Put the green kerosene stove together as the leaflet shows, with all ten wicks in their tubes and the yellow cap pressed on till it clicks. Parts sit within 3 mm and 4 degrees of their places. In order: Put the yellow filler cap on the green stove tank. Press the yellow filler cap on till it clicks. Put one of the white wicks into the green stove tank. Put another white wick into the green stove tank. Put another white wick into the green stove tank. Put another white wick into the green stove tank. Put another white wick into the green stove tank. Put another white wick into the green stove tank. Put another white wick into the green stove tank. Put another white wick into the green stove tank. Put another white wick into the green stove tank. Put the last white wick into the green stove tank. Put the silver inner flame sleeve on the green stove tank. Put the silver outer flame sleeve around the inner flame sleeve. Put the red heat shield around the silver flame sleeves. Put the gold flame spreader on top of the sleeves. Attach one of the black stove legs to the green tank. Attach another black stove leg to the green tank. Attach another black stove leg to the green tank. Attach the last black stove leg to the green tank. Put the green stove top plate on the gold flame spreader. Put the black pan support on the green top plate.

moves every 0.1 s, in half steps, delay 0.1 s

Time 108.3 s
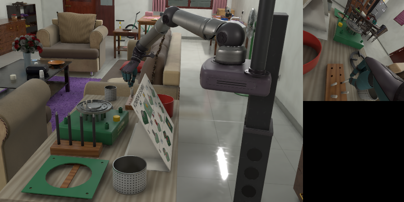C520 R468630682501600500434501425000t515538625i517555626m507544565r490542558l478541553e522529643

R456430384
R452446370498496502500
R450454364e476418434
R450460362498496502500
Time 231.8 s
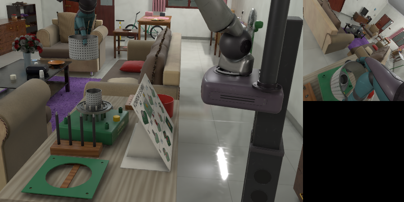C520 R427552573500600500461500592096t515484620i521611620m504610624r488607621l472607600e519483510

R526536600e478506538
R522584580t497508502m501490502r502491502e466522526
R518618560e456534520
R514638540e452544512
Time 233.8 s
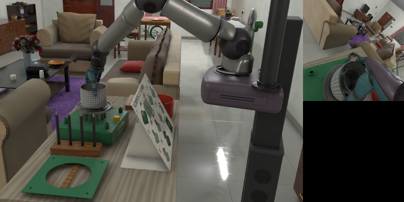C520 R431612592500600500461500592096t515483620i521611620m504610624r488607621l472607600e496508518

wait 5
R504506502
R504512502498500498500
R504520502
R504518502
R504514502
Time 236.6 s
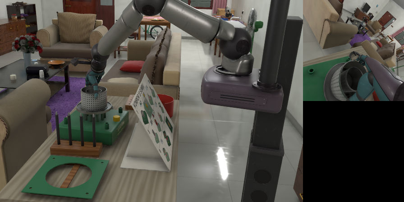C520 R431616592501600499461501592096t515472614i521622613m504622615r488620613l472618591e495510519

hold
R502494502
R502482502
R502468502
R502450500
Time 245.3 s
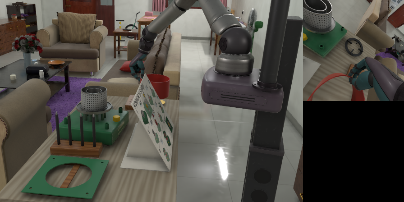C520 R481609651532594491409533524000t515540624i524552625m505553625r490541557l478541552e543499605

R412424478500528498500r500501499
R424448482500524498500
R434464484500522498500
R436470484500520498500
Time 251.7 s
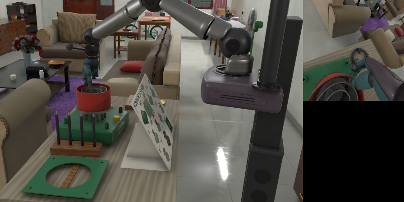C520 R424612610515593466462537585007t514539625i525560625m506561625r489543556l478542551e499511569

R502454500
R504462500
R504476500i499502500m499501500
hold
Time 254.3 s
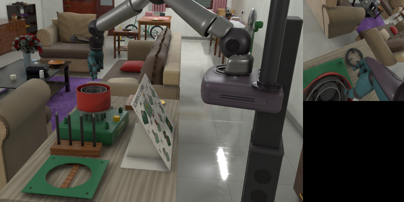C520 R433605618512594469470533589037t515509625i515579626m506544575r490540566l479539559e504503570

R614546598514530500500t500510500i500494500
R614548598514530500500t500508500i500496500
R614548598514530500500t501502499i501493499m500500499r500500499
R614550598514530500500t500503500i500498500m500499500r501500500
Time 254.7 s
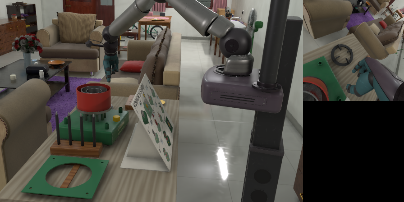C520 R447612632508596474482527595023t515520625i515572626m506544574r490540566l479539559e506502573

R614548598514530500500t500505499i500494499m500500499r500500499
R614548598514530500500t500502500i500502500m500500501r500499500
R614548598514530498500i500502500r499500500
R614550598514530498500m500500501
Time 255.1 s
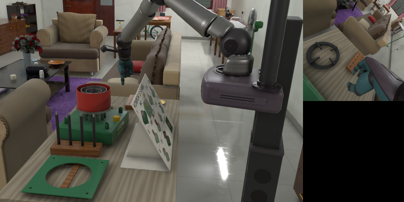C520 R463619648504598479498521598016t515524624i515567625m506543574r490540566l479539559e506505577

R612548598514530500500
R612548596514530500500
R612548596514530500500r501500500
R612548598514530500500
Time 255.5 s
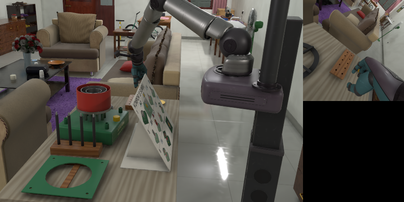C520 R482628665501599487516513598018t515523624i515570625m506543575r489540566l479539559e507515586

R612548598516530498500
R612550596516530500500
R608552592514528500500
R594564580512524500500
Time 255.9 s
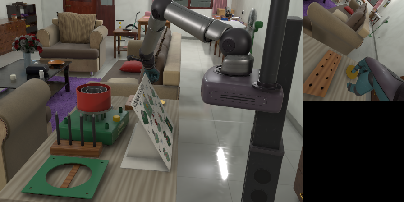C520 R499636681500600494531505595018t515523624i515570625m506543575r490540566l479539559e509525594

R574580562510520500500
R548586538
R526578518
R512554506
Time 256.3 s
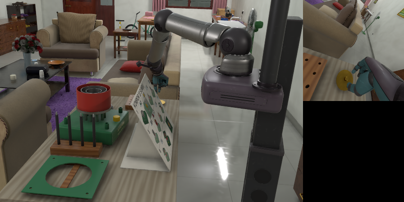C520 R510648692499600499541501591018t515523624i515570625m506543575r490540566l479539559e512539600

R504530500502502500500
R502512500
hold
hold
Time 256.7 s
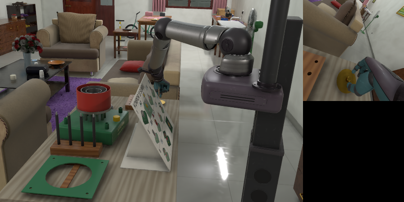C520 R510653692500600499542501591018t515523624i515570625m506543575r490540566l479539559e512543600

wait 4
R500498496
hold
hold
hold
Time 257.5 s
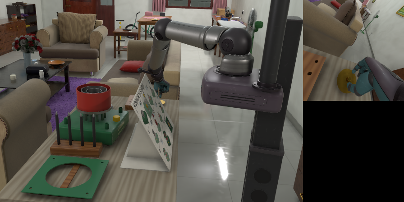C520 R510654692500600500542501591018t515523624i515570625m506543575r490540566l479539559e512543600

R500506496t500505500i500495500
R498514494500498498500
R498522494i500495500
R500524494t500504500i500495500
R500518496i500495500
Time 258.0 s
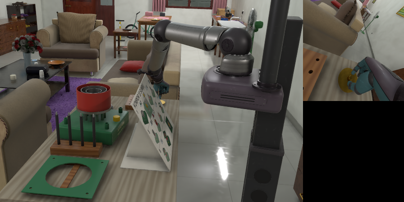C520 R510656691500600499541500591010t515529624i516564626m506543575r490540566l479539559e511546600

Rt500504500i500495500
Rt500504500i501494500
Rt500504500i501494500
Rt500501500i500498499
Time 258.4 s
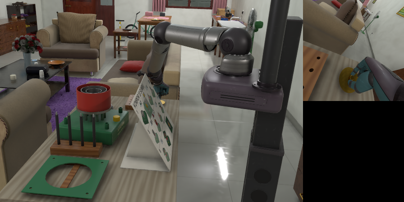C520 R510658691500600500541500591005t515532624i516560626m506543575r490540566l479539559e511547600

Rt500505498i500494497m500500498r500500499
Rt500510497i501490496m500500497r500500497l500500497
Rt501511496i502489496m500500497
Rt501511497m500500497r500500497
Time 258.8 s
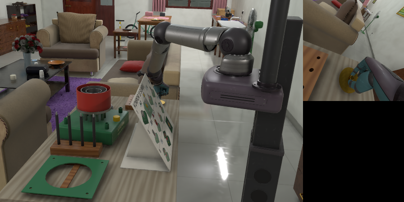C520 R510658691501600500541500591003t515532624i516558625m506544572r491540564l479539557e511547600

Rm500500497r500500497l501501498
R502494498m500500497l501501498
R502480498m500500497r500500497l500501498
R498460494
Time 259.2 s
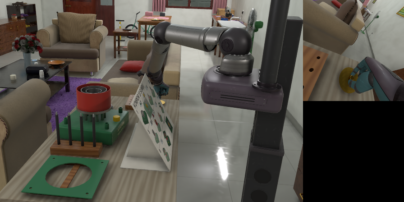C520 R510657691501600499541500591003t515533624i516558625m506544569r491540561l479540554e511547599

R486430480m500500497r499500497l500500498e486432482
R470406462e476408466
R450398436m500500497r500501498l500501498
R434404416
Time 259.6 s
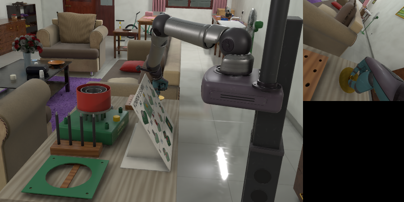C520 R508648688500600500541500591003t515533624i516558625m506544566r490540558l479541553e510539597

R422414400t502511497m500501497r500501499l500501499
R416424392500500500500
R414428388r499501499l500500499
R412432386
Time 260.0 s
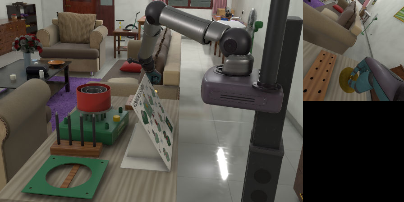C520 R496635674500600500541500591004t515533624i516558625m506545563r490541557l478542551e502525584

R412432386
R412432386r500502499
R412432386
R412432388
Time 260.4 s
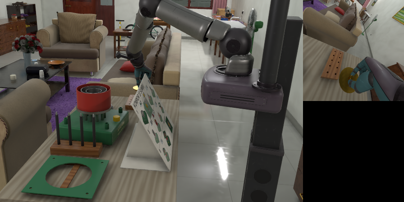C520 R482624656500600500541500591004t515533624i516558625m506545563r490543556l478542551e496516568

R412434386
R412434388
R412434388
R412434388
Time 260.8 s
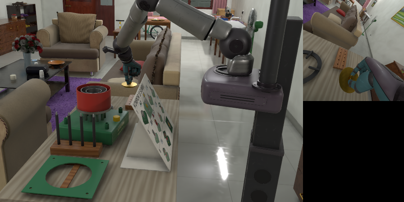C520 R469614638500600500541500591004t515533624i516558625m506545563r490543556l478542551e495509552

R412432388e506472428
R412432388e508476434
R412432388e508480440
R412434388e506486444
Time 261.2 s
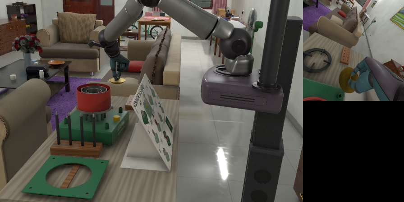C520 R453603619500600500541500591004t515533624i516558625m506545563r490543556l478542551e496504537

R412434388
R414438390
R422456400
R432482412
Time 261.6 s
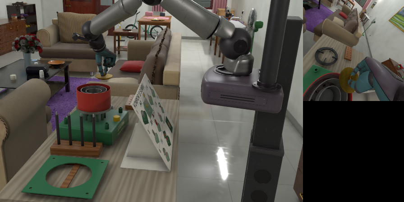C520 R440593601500600500541500591004t515533624i516558625m506545563r490543556l478542551e497503530

R450528434
R466564454
R482578474
R492570488
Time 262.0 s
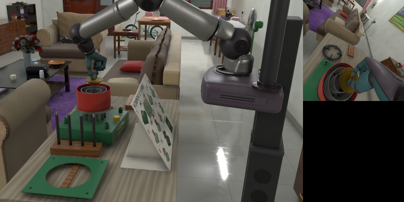C520 R433598593501600500541500591004t515533624i516558625m506545563r490543556l478542551e495507527

R498544496
hold
R504508502
R504502502
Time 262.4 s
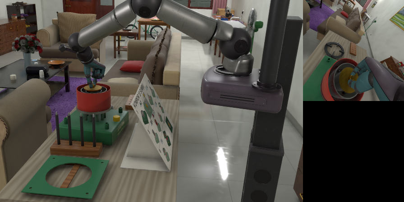C520 R432605591500600500541500591004t515533624i516558625m506545563r490543556l478542551e492512527

hold
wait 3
R504498504
hold
hold
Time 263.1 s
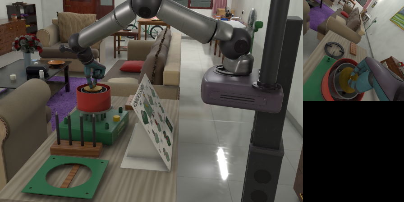C520 R432606592500600500541500591004t515533624i516558625m506545563r490543556l478542551e492513527

R506504508
R508510510
R508516510
R506518506
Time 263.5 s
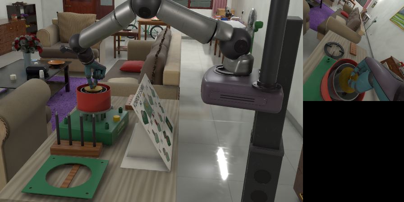C520 R433607593500600500541500591004t515533624i516558625m506545563r490543556l478542551e492513527

hold
hold
hold
hold
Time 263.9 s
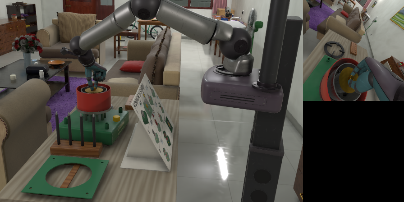C520 R433609593500600500541500591004t515533624i516558625m506545563r490543556l478542551e492514527

hold
R502492500
R502486500
R502480500
R502478502t502512496i501491497
hold
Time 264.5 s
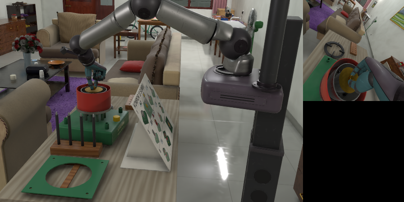C520 R433607593500600500541500591004t515533624i516558625m506545563r490543556l478542551e492513527

hold
R504494502498502498500
hold
hold
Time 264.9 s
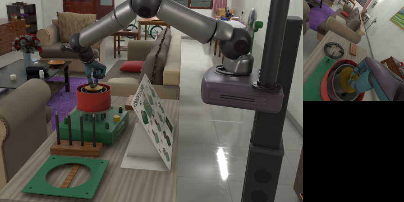C520 R433606593500600500541500591003t516534624i516559625m506545563r490543556l478542551e492513527

R502498500500500500500t502510497i502489497
hold
hold
hold
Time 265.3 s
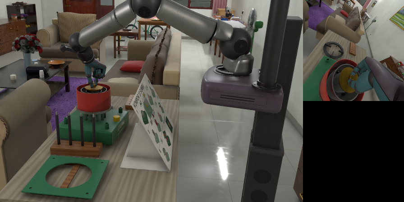C520 R433606593501600499542500591003t516533624i516559626m506545563r490543556l478542551e492513528

R502500500502500500500
R502500498504500498500
R502502496506500496500
R502502496508500496500
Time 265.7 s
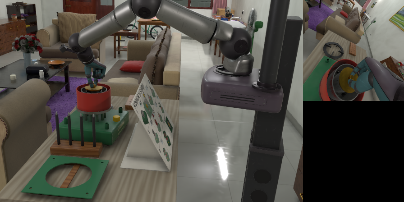C520 R433606593502600501541499591003t517533624i516559626m506545563r490543556l478542551e492513527

R502506496
R502512498504500498500
R502516500
R502516502
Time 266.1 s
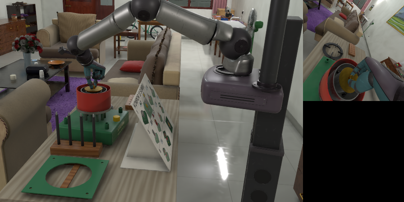C520 R433607592503600504541495591003t517533624i516559626m506545563r490543556l478542551e491516526

R502512502
hold
hold
hold
hold
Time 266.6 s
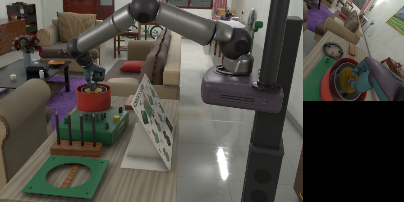C520 R433609592503600504541495591003t517533624i516559626m506545563r490543556l478542551e491517526

Rt500505499i501494498
Rt500499500i500499500
Rt500498500i500502500
Rt500496500i499504500
Rt500489500i499512499m500500502r500499502l500499501
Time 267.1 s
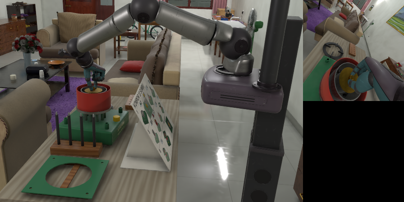C520 R433609592503600504541495591005t516532624i516560626m506545563r490543556l478542551e491517526

Rt499484500i499514499m500497504r500496504l501497503
Rt499483501i500510500m500500505r500499505l501498505
Rt499485500i500503500m500500506r500499503
Rt499490500m500500506r500501505l500500502
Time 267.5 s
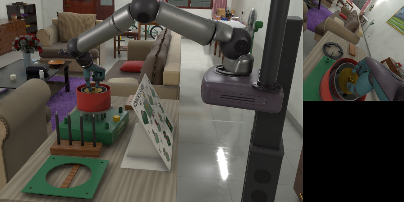C520 R433609592503600504541495591025t516518624i515574625m507544567r490541560l479539555e491517526

Rm500500506l500501503
Rt500504501i500498500r500499505l500500504
Rt500511500i500494499m500500501r500499501l501500502
R504492500t501516499i501490498m500500497r500500497l501500498
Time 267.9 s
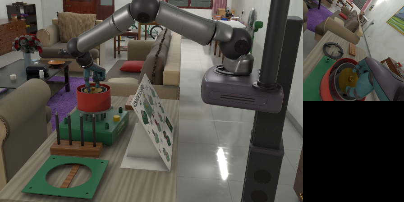C520 R433609592503600504541495591030t515513624i515573625m507544573r490541565l478540558e491517526

R504478500t501514498i501491498r500500497
R502466492502498500500t500499501i500505501m500500502r500500502l500500502
R500460472500492500500i499509502m500500502r500500502l500500502
R498468444500484500500m500500502r500500502
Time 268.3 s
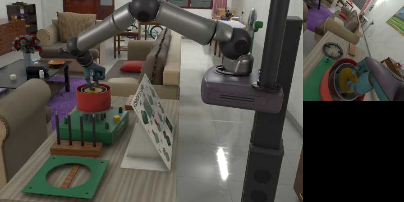C520 R433607592503600504541495591012t516527623i516565624m507544571r490540563l479540557e491515526

R494480410498476502500m500500501r500500501l500500501
R492490386498470502500
R490498368496466502500
R490500360496464502500
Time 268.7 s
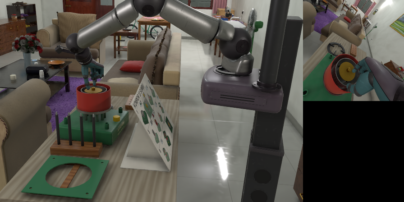C520 R432603581502600504532496595023t515521625i515573626m507543574r490540566l478539559e495510518

R488502356496462502500
R490504360496462502500
R490508370496464502500
R492524390496470502500
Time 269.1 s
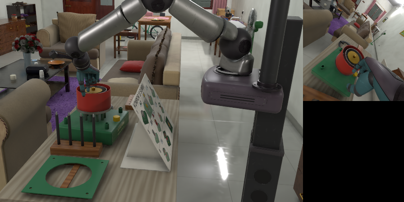C520 R430603559501600502512498599023t515521625i515573626m507543574r490540566l478539559e501506507

R494550418496478502500
R498566448498486500500
R500566474
R502548488
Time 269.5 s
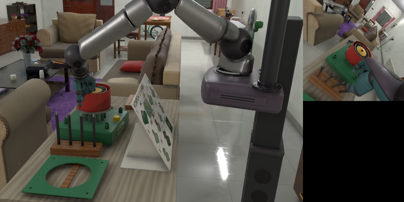C520 R429611543500600501498499600023t515521625i515573626m507543574r490540566l478539559e503509499

R504528496
R504512498
hold
hold
